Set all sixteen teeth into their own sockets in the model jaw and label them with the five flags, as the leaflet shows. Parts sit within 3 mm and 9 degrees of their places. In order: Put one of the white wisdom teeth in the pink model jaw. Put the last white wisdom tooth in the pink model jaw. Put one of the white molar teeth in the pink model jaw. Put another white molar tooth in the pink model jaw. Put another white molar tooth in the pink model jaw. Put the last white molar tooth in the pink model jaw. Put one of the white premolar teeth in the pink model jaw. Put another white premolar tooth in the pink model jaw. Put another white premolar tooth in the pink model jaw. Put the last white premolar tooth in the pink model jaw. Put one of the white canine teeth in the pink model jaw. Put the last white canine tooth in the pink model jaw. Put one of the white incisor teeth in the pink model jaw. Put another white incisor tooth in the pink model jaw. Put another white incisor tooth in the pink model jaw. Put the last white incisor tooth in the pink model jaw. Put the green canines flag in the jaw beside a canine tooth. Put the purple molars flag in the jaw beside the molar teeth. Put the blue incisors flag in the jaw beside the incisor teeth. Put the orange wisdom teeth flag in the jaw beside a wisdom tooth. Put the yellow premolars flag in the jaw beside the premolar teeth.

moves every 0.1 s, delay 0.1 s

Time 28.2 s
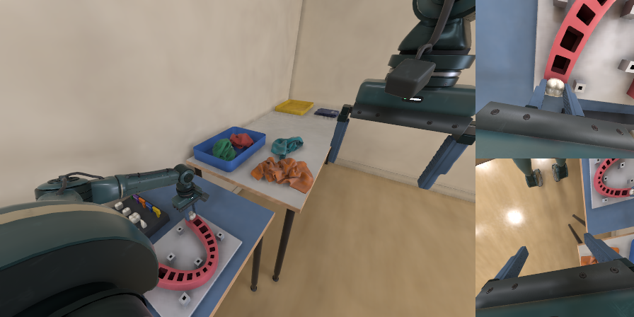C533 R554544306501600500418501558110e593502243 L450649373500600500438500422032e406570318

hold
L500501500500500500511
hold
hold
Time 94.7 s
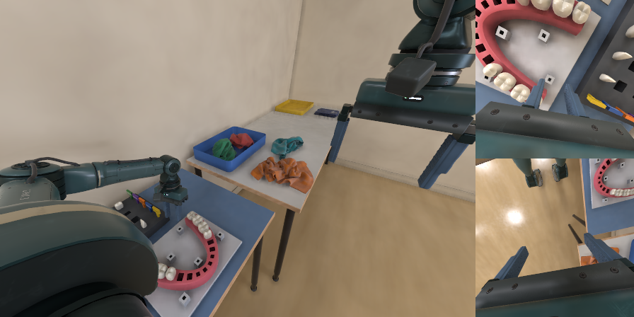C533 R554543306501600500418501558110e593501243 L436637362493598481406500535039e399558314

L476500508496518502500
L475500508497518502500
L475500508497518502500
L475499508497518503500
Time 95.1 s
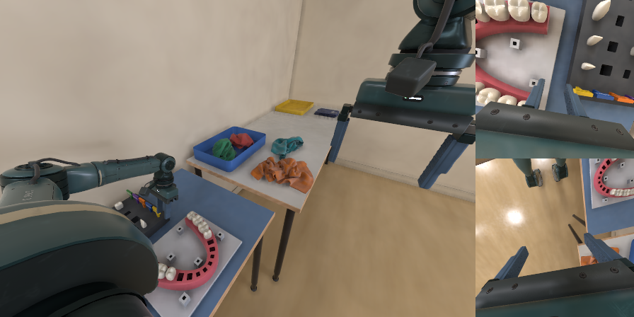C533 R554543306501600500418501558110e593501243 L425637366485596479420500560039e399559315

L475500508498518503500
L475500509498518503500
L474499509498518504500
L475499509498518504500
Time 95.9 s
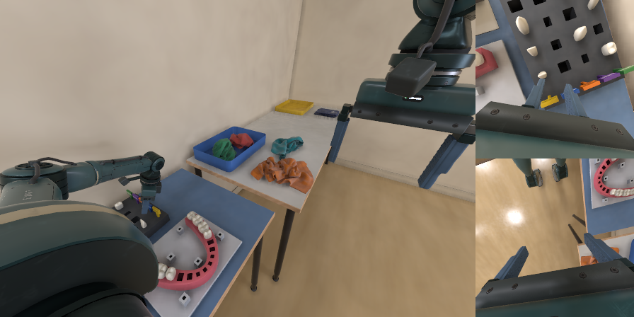C533 R554543306501600500418501558110e593501243 L403637373465593485462500593039e399559315

L476500510499518504500
L476499510500518504500
L476499510500518504500
L476499509500517504500
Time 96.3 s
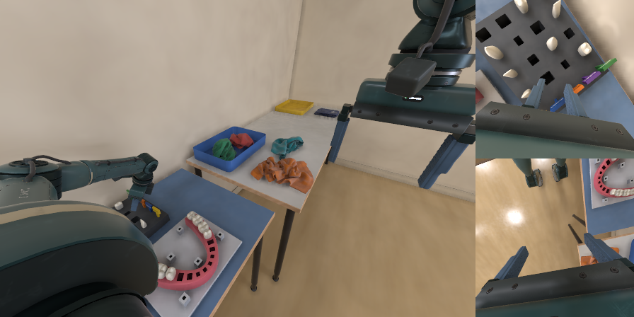C533 R554543306501600500418501558110e593501243 L392636378457590495489500599039e398557314

L476500510500517504500
L475500511501518504500
L476500511501518504500
L476499510501518504500
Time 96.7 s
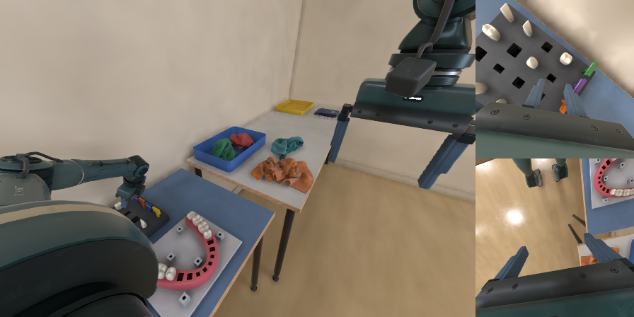C533 R554543306501600500418501558110e593501243 L381636382452587508516500599039e396554313

L477499510501518503500
L477499510502517503500
L477499510502516504500
L480499510502515503500
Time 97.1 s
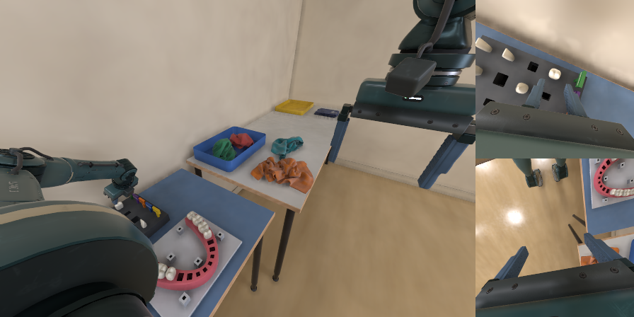C533 R554543306501600500418501558110e593501243 L371636387451584523542500591039e395550311

L484500508501511502500
L488500505
L492501502
L495500502
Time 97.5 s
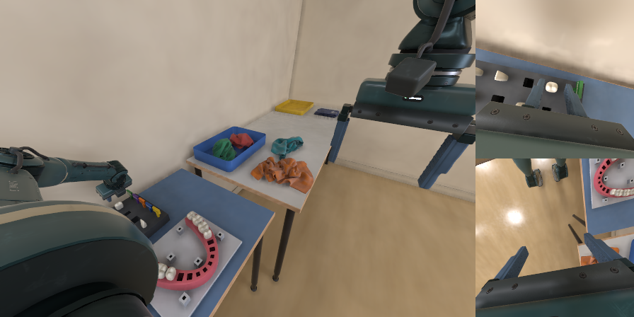C533 R554543306501600500418501558110e593501243 L364636389452583530553500585039e394549311

L498500501
hold
hold
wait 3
L500510500500501500506
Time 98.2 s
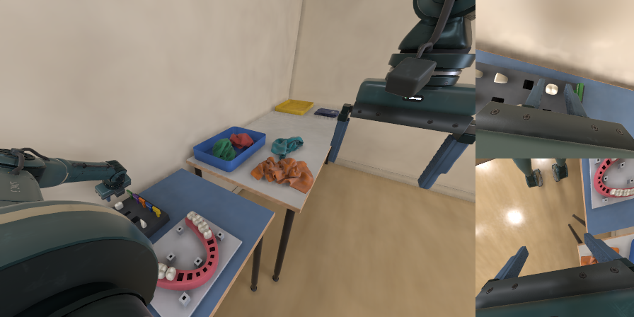C533 R554543306501600500418501558110e593501243 L363636390452583530553500585039e394549311

L500521499500501499500
L500526499
L500525500
L501520500
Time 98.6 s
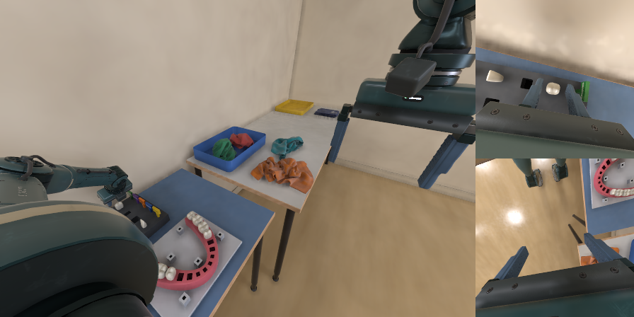C533 R554543306501600500418501558110e593501243 L363643389453583530553500585045e396555312

L500515500
L500508500
hold
hold
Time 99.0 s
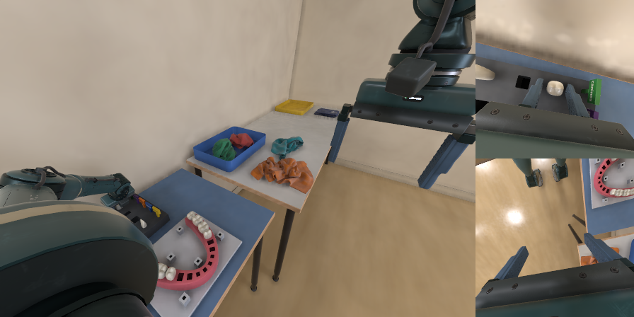C533 R554543306501600500418501558110e593501243 L363650389453583530553500585045e397561312

L500499500500501500480
hold
hold
hold
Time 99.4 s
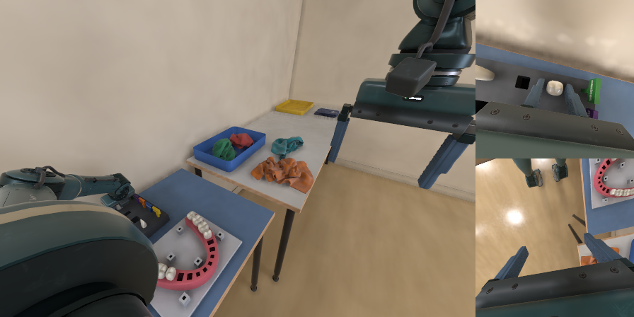C533 R554543306501600500418501558110e593501243 L363650390453583530554500584036e397561312

hold
hold
L500499500
L500493500
L500484500
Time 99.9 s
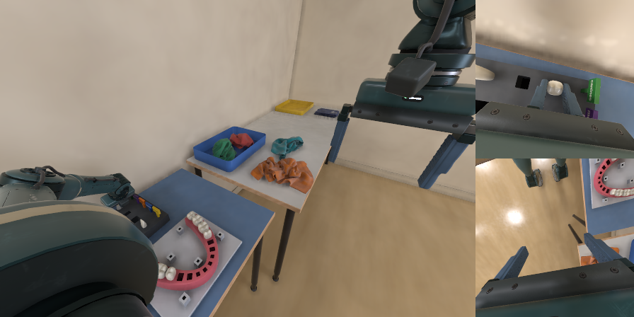C533 R554543306501600500418501558110e593501243 L363650389453583530554500584029e397561312

L500472500
L501464500500499500500
L508462498500498500500
L517466495499497500500
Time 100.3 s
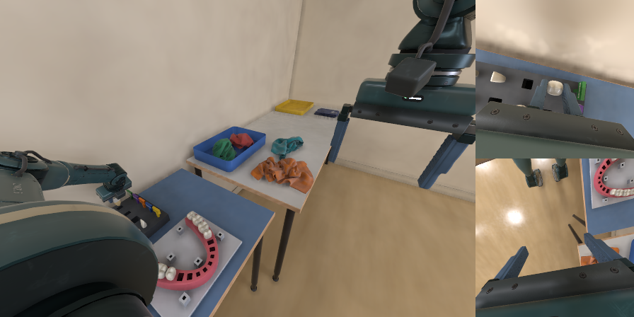C533 R554543306501600500418501558110e593501243 L364637389453583530553500585029e395551311

L528475493499496500500
L539484491500495500500
L547492488500495500500
L550498487500496500500
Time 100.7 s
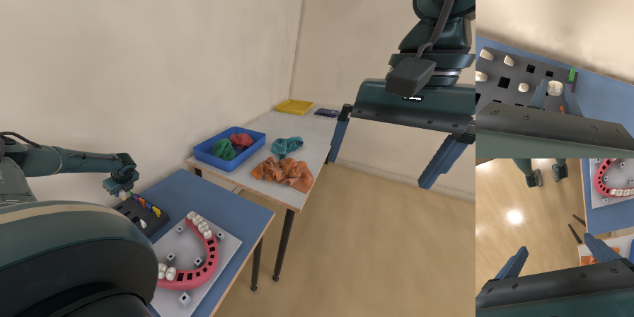C533 R554543306501600500418501558110e593501243 L378627386451583527548500588029e393541309

L552500487500496500500
L552501487500495500500
L553501486500495500500
L553500486499495500500
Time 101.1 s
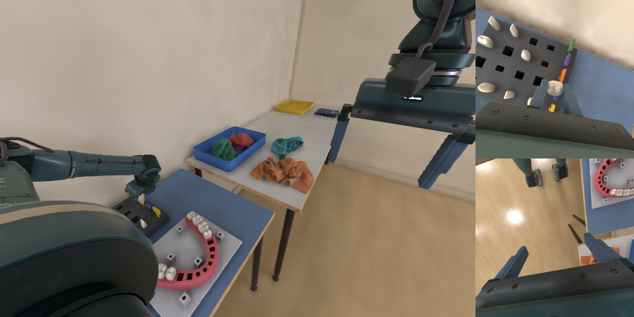C533 R554543306501600500418501558110e593501243 L401627380449583524542500591029e394544310

L553500487499496500500
L552501487500496500500e515531512
L552501487500495500500e519531513
L552500487500495500500e524534514
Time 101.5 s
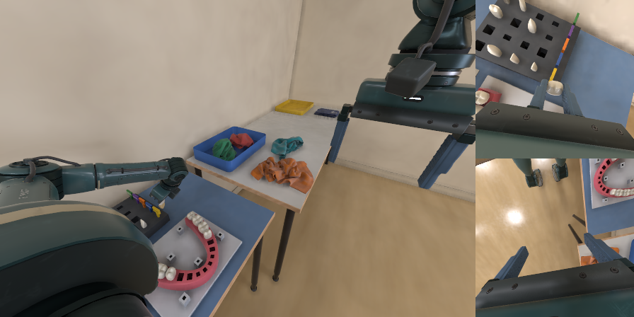C533 R554543306501600500418501558110e593502243 L424627374448583520535500594029e398557314

L552501486500496500500
L552500486500496500500
L552500486500495500500
L553500487500495500500e539520517
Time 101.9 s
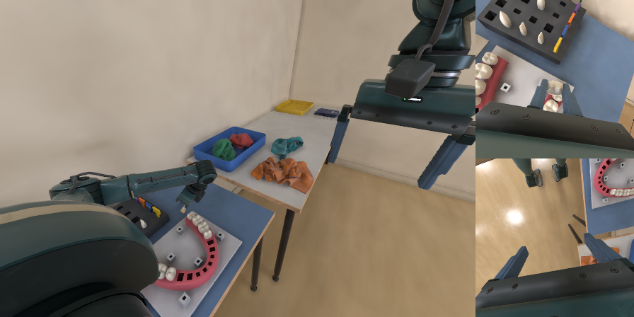C533 R554544306501600500418501558110e593502243 L447627368447583516529500596029e410572320

L553500487499496500500e540501523
L552500486499496500500e540488525
L548500483500495500500e539486522
L545500480500495500500e537487518
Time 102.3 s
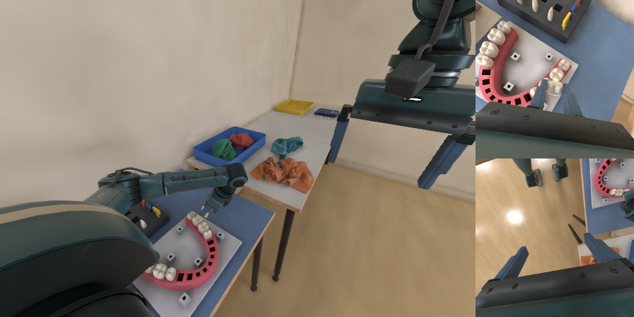C533 R554544306501600500418501558110e593502243 L471627362445583512522500598029e428575329

L535500476500496500500e529490512
L524500471500497500500e518492507
L509500465500497499500e505491504
L496500461499496499500e494490502
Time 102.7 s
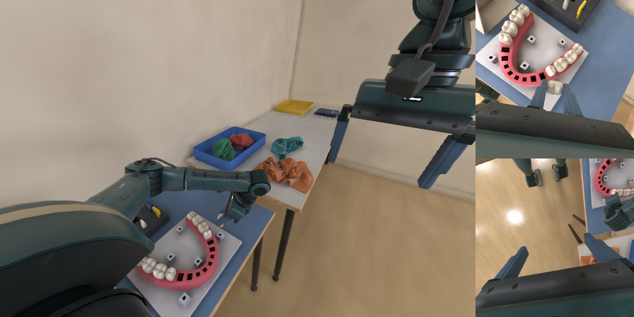C533 R554543306501600500418501558110e593501243 L484627350445583510516499599029e441570335

L483500459499496500500e485486501
L474500458499496500500e480481500
L469500457499495500500e477481498
L467500458499495500500e478481497
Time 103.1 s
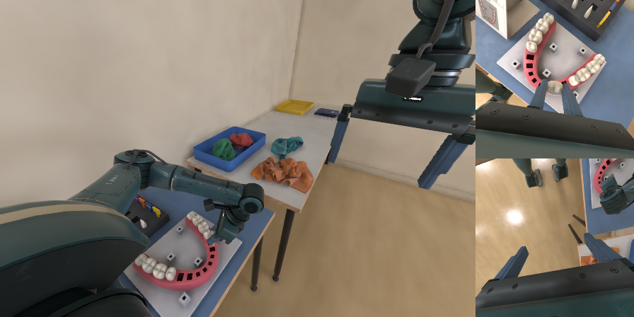C533 R554543306501600500418501558110e593502243 L476627332445583507511499599029e436564336

L470501463499495500500e482486496
L477502470e485495495
L486504482500498500500e491500496
L494505493
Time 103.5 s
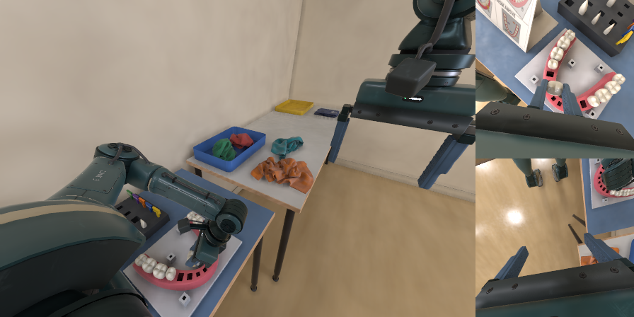C533 R554543306501600500418501558110e593502243 L465628317444583503505500600029e427558334

L499504498
L500502499
hold
hold
hold
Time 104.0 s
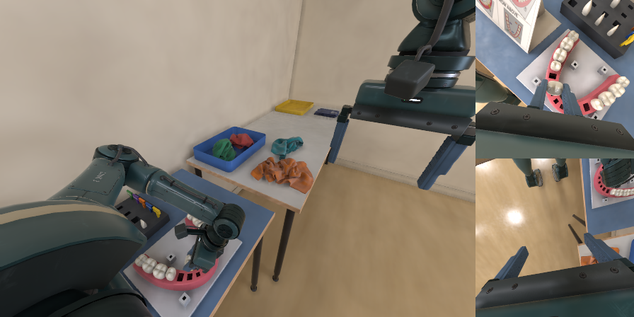C533 R554544306501600500418501558110e593502243 L464629316444583503505500600029e427559334

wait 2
L491501500
L483502500
L480503500
L481504500
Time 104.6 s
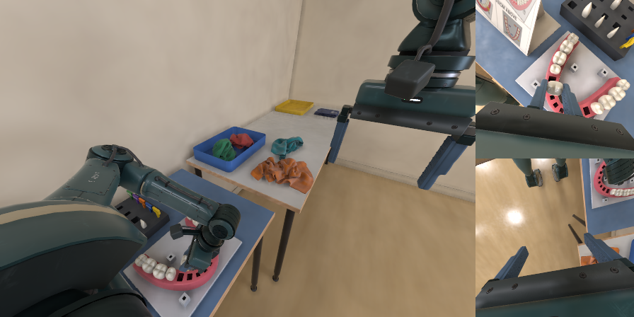C533 R554544306501600500418501558110e593502243 L460630316444583503505500600029e423558332

L485508500
L491512500
L497518500
L500522500
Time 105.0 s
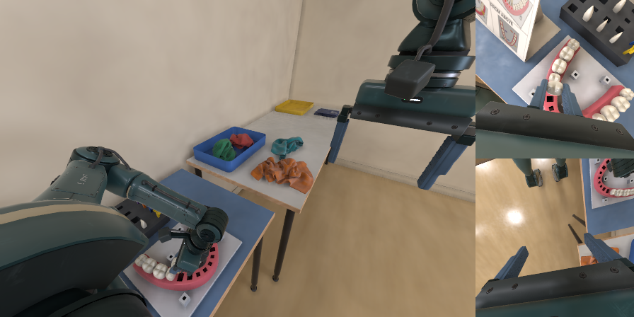C533 R554544306501600500418501558110e593502243 L454633316444583503505500600029e417558329

L500521500
L500517500
L500516500
L500515500
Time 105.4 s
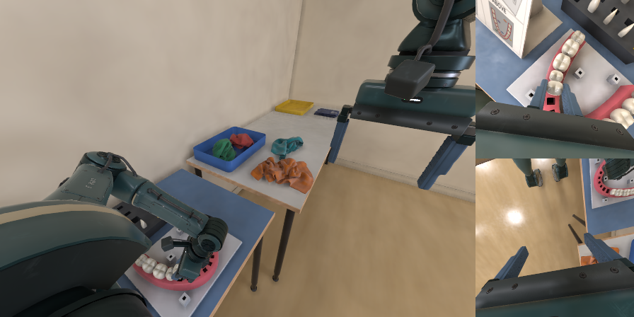C533 R554544306501600500418501558110e593502243 L454642316444583503505500600029e420562330

L500514500
L500512500
L500508500
hold
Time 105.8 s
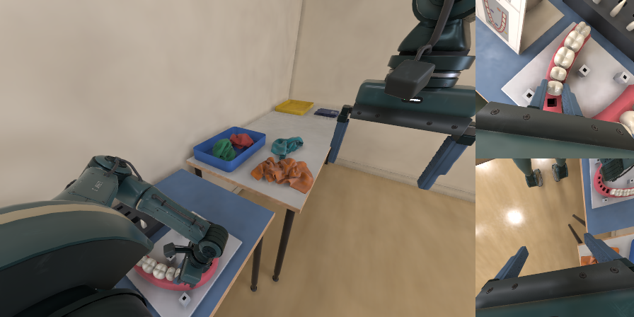C533 R554544306501600500418501558110e593502243 L454648316444583503505500600029e422565330

hold
hold
L500502500500500500510
hold
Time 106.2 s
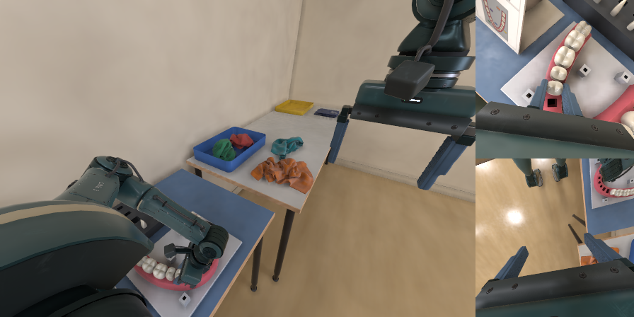C533 R554544306501600500418501558110e593502243 L454649316444583503505500600029e422565331

hold
hold
L500495500
L501487500
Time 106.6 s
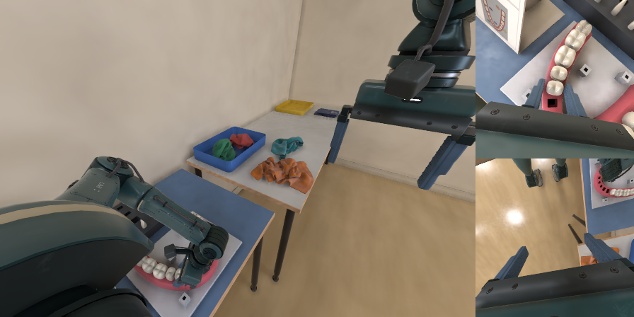C533 R554544306501600500418501558110e593502243 L454649316444583503505500600039e422565330

L500480501
L497476502
L491479508499502499500
L481486517499504498500
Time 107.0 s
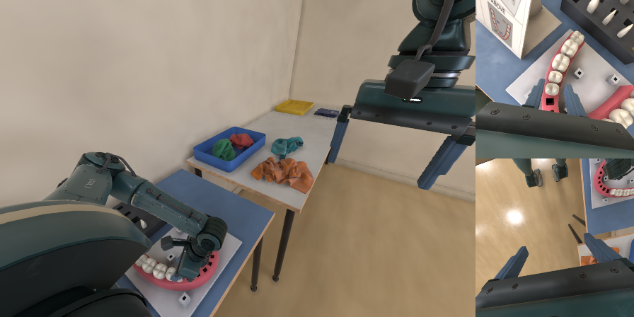C533 R554544306501600500418501558110e593502243 L453640317444583503505500600039e419562330

L471493526500505497500
L464497532500507497500
L460499533500507497500
L457500531500507496500
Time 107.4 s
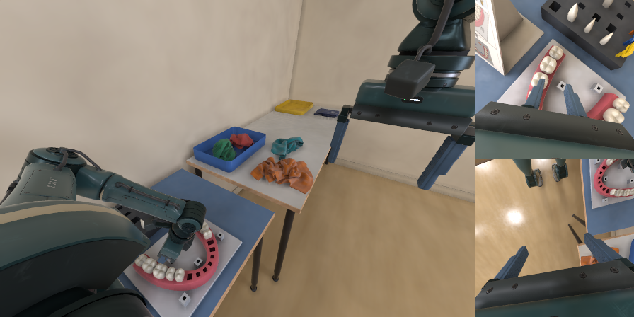C533 R554544306501600500418501558110e593502243 L439637329448585507514500599039e405554321

L457501527499507496500
L457501523499507497500
L458500519500507497500e478489470
L457500516500507497500e480491468
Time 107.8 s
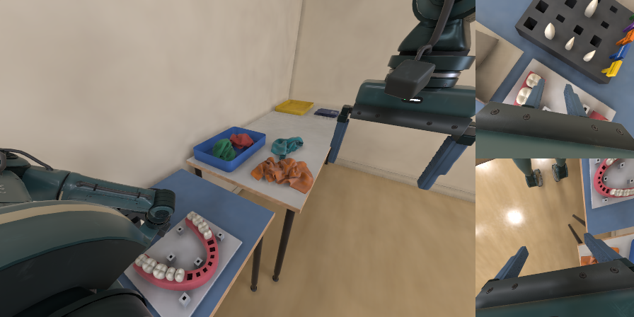C533 R554544306501600500418501558110e593502243 L420637340454588511524501597039e392547307

L455500513499507497500e483492469
L454501510499506497500e486490471
L452501507499507497500e488490471
L450501505499507497500e490492472
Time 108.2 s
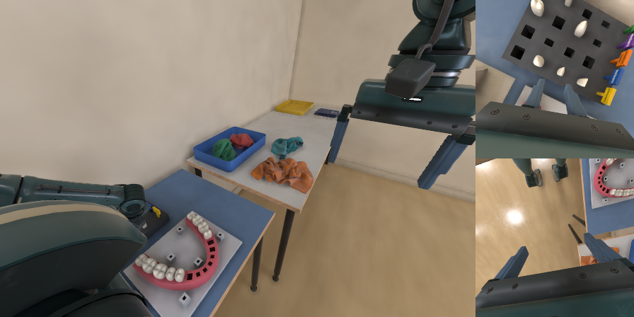C533 R554544306501600500418501558110e593502243 L400638345459590514534501594039e384543294

L448500503499507497500
L447500500499508497500
L448500497499508497500
L448500494499507497500e496495482
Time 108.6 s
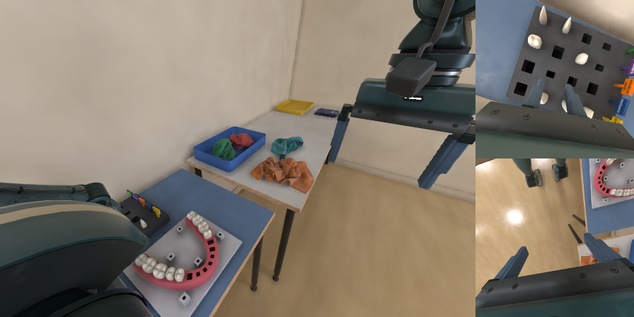C533 R554543306501600500418501558110e593501243 L377637346465592517544501590039e381539283

L451500493499507497500
L456500492499507498500
L466500493499505499500
L480499496
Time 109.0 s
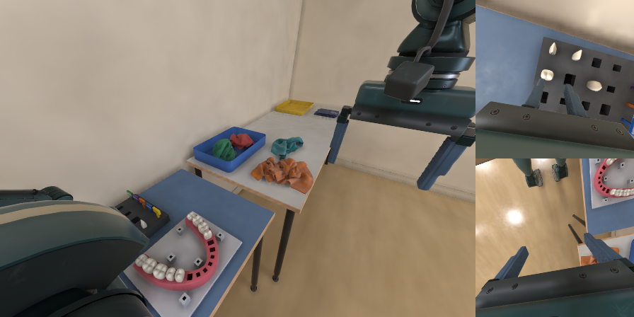C533 R554544306501600500418501558110e593502243 L357638343470594518553500585039e380537277

L490500498
L495500498
L498500499
L499500500
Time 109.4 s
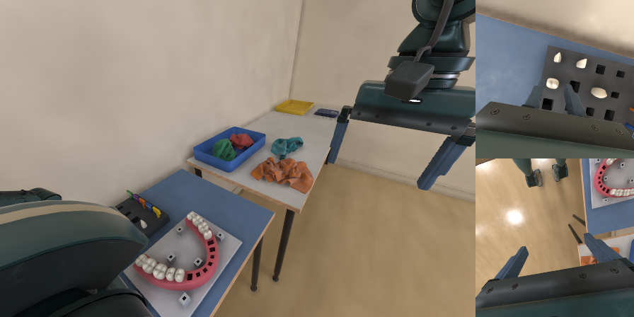C533 R554544306501600500418501558110e593502243 L352638342471594518554500584039e379537276

hold
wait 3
L500510500500500500506
L499520500
L499524500500499499500
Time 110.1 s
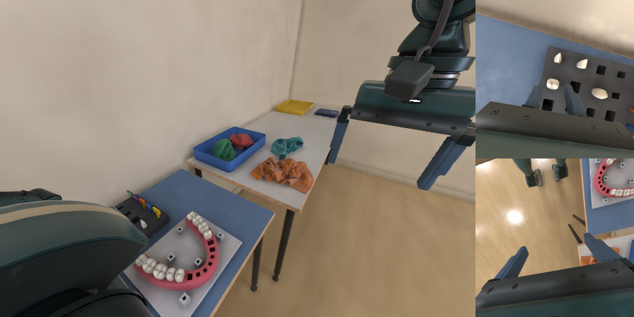C533 R554544306501600500418501558110e593502243 L352640342471594518554500584040e379538277

L500524500e502513514
L501520500500500500500
L500514500
L499507499
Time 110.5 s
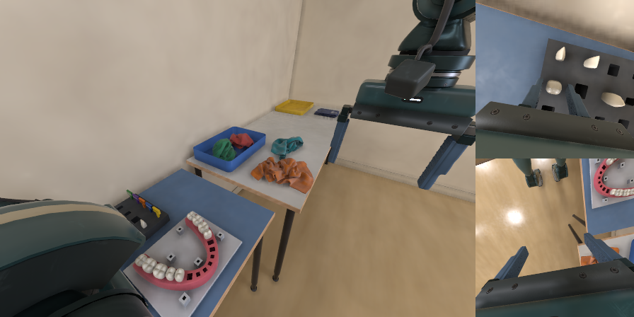C533 R554544306501600500418501558110e593502243 L352649342472594518553500585045e381542283

L500502499
hold
hold
L500500500500500500480
hold
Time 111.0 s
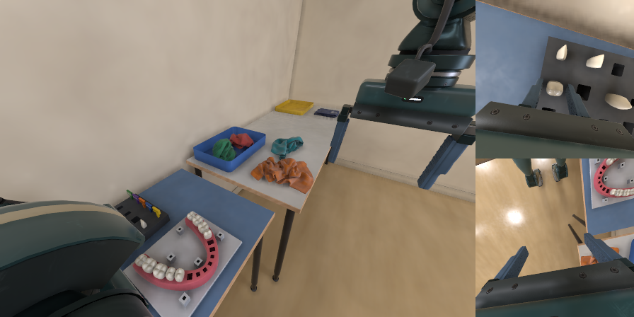C533 R554544306501600500418501558110e593501243 L352651342471594518553500585045e381543284

hold
hold
hold
hold
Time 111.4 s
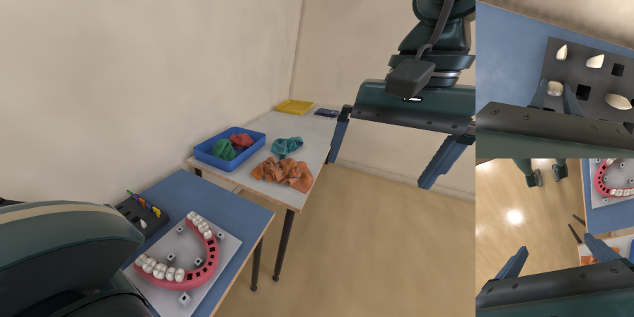C533 R554544306501600500418501558110e593502243 L352651342471594518553500585029e381543284

L500499500
L500492500
L500483500
L500473500
L502466501
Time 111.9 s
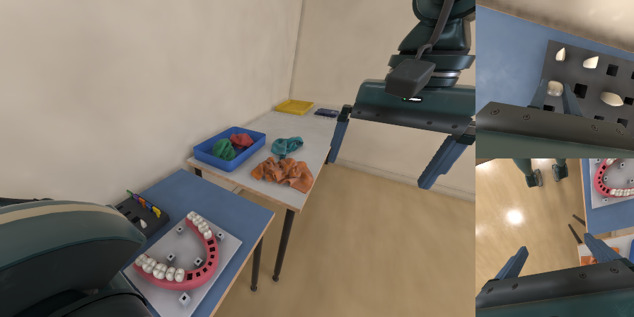C533 R554544306501600500418501558110e593502243 L352646342471594518553500585029e380541282

L506465503500502500500
L513467507500505500500e499489485
L522475512500505500500e500493493
L531483516500505500500e500498500
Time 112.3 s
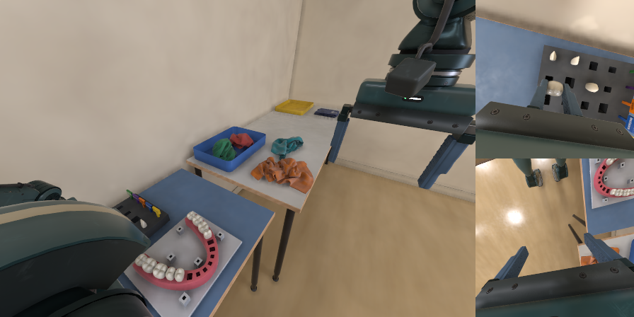C533 R554543306501600500418501558110e593501243 L356631344472594519557500582029e379535274

L538491519500506500500
L545496520500506500500
L549499517500506500500
L552500513500507500500
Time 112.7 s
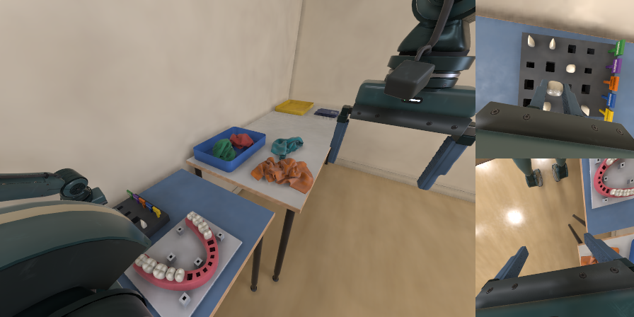C533 R554544306501600500418501558110e593502243 L374628352473594522564500577029e380535277

L554500509500507499500e503506515
L554500505500507500500e503507515
L554500501500507500500e504506516
L555500498500507500500e505507518
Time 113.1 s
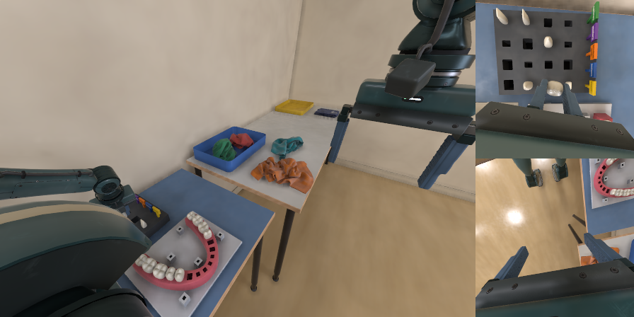C533 R554543306501600500418501558110e593502243 L397627355476594524572500570029e381536284

L554500496499507500500e506510520
L554500494500507500500
L554501492500507499500
L553501490500507500500
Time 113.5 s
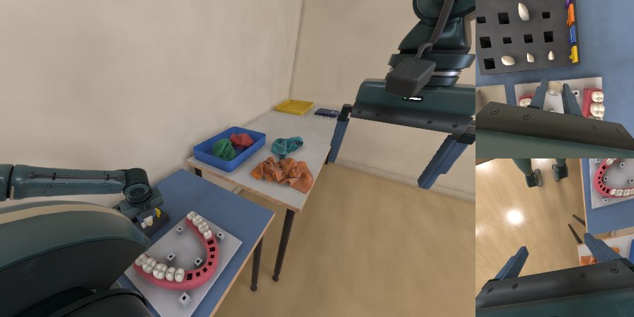C533 R554543306501600500418501558110e593501243 L422627353478594527579500562029e384540293

L553500490500507500500
L553501489500507500500
L552501489500507500500
L553501488499507500500
